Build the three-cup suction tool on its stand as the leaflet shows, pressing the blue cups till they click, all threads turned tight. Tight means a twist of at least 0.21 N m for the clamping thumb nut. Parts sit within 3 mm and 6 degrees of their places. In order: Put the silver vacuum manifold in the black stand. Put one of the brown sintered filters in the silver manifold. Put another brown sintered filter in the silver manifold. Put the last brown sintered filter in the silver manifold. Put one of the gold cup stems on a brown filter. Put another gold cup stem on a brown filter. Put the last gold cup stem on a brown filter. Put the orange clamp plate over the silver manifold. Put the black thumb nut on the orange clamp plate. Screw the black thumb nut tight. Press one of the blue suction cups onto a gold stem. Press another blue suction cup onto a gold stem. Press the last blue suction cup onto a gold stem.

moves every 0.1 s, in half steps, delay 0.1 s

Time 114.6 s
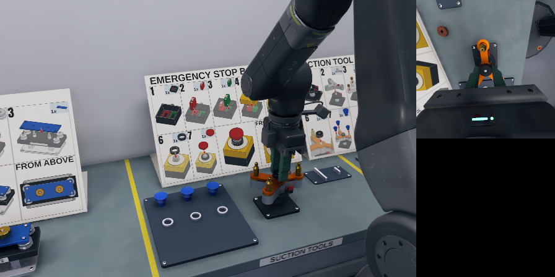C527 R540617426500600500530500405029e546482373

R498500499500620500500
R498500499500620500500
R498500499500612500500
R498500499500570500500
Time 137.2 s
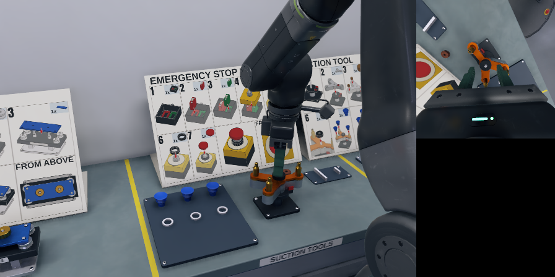C527 R539612426500600500477500403050e547480368

R462490510500438500500
R451498513500424500500
R447500512500416500500
R445500513500412500500
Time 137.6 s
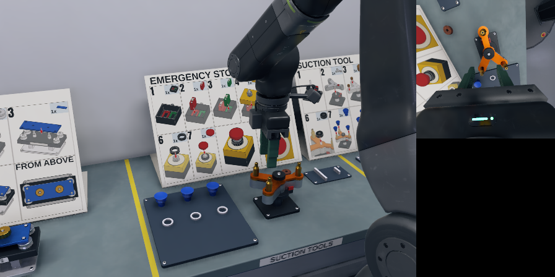C527 R531607428500600500520500402050e545480367

R446504513500412500500
R446514513500412500500
R445522513500410500500
R445534511500410500500
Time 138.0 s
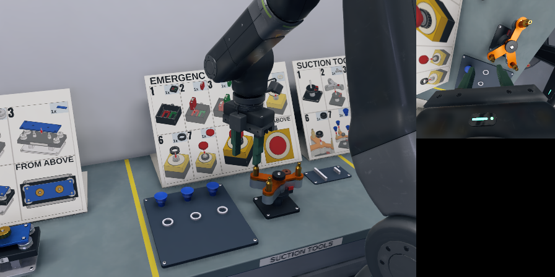C527 R519608431500600500576500435050e539483370

R447546512500412500500
R447556512499414502500
R451560513499418502500
R462548510500436500500
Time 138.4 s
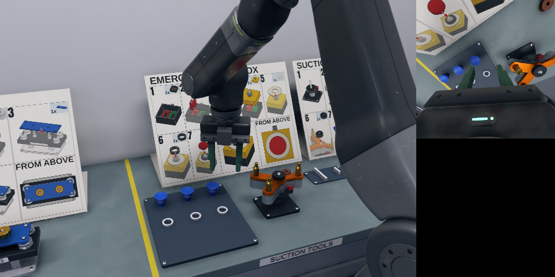C527 R507618434500600500600500496050e529490377

R475532505502456501500
R487514500502478501500
R496504498
hold
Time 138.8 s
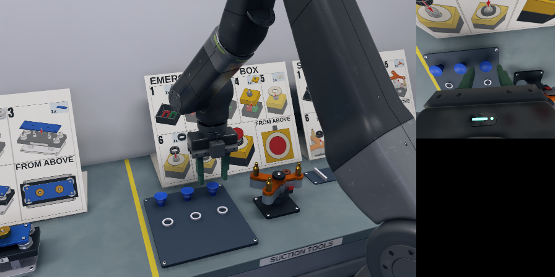C527 R501626436500600500595500531050e523495382

R503498499500500500500
hold
hold
R503514499500500500495
R504528497
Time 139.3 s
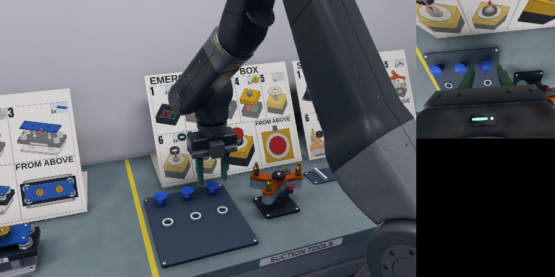C527 R501626436500600500595500532050e523495382

R504534497
R501528498
R501516498
hold
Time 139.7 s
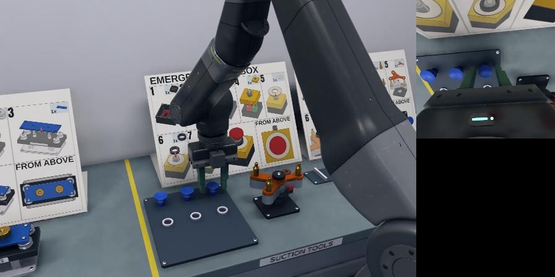C527 R501633436501600500595499532045e520499385

hold
R501498498500500500460
R500500500500500500460
R500500500500500500490
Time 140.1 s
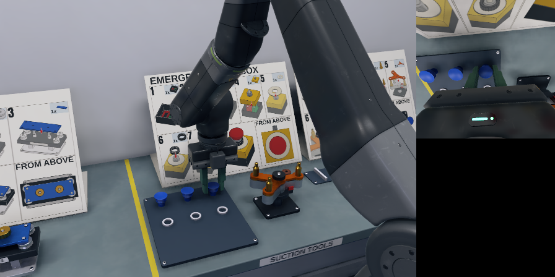C527 R501633436501600500595499532031e520499385

R501500498502500501490
R501500498502500501490
hold
hold
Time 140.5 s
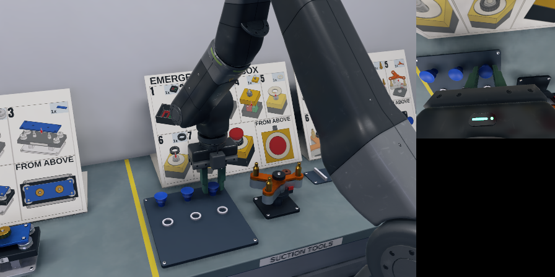C527 R501633436500600501595500532031e520499385

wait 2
R501478498
R505452498
R520428496
R537416494
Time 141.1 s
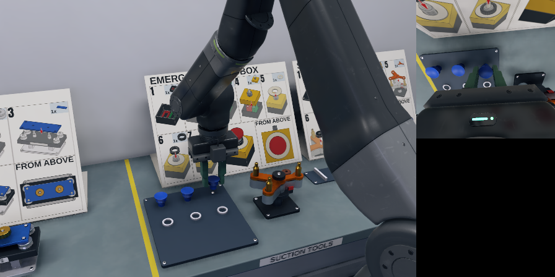C527 R502627436500600501595500532031e522496383

R555412492
R570416490498500499500
R582430487
R591446487
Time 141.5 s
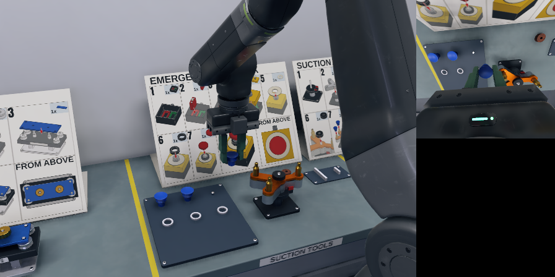C527 R515608434500600500595500532031e535485373

R600464487
R606478486
R606486486
R600488487
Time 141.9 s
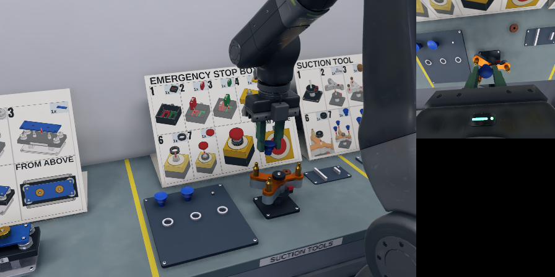C527 R537601432500600500595500532031e547479366

R579490490
R553494493
R525498495
R508498497
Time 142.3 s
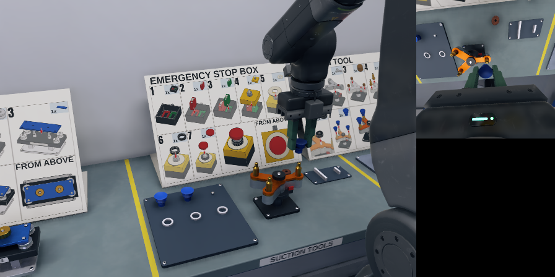C527 R552600430500600500595500532031e555477364

hold
hold
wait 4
R499518497
R500538496
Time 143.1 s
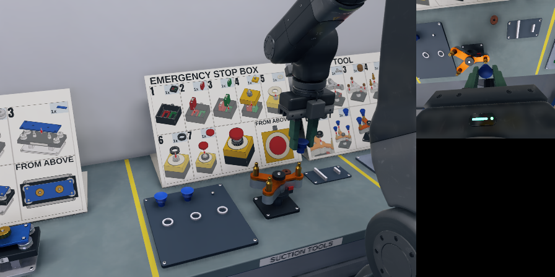C527 R552600430500600500595500532031e555477363

R499538497
R501526498
R501520498
R501520498
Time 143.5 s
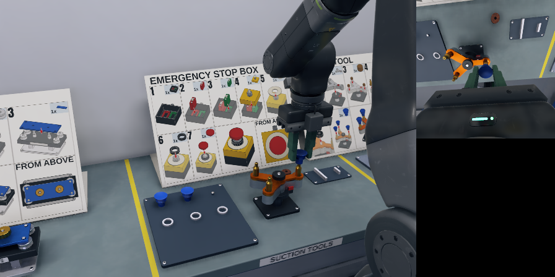C527 R552607430500600500595500532031e553479368

R499518497
R499522497
hold
hold
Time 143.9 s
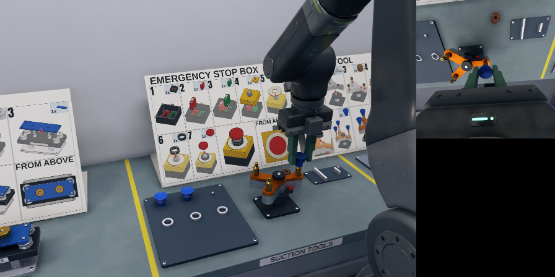C527 R552609430500600501595499532032e553480370

hold
R499506497
R499496497
R499494497
hold
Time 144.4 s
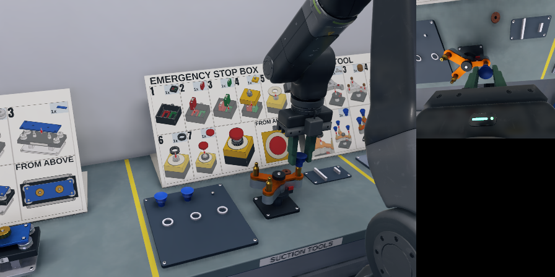C527 R552610430500600500595500532031e553480370

hold
R499492497500500500511
hold
hold
hold
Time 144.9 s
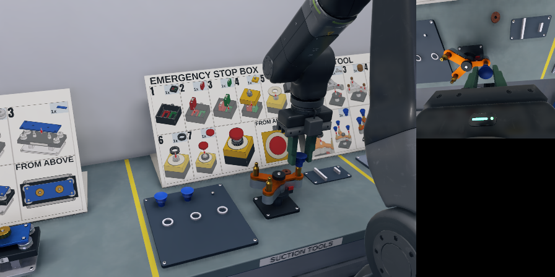C527 R552609430501600500595499532041e553480370

R501498498
hold
hold
hold
R498478499500500500508
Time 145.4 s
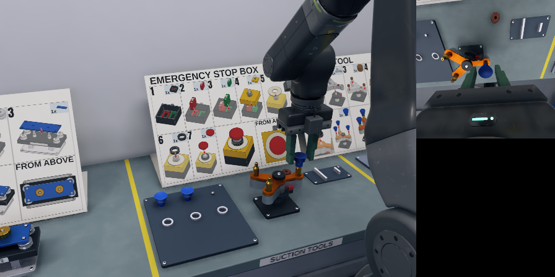C527 R552609430500600500595500532042e553480370

R492460498
R472462497
R449478499
R421496501
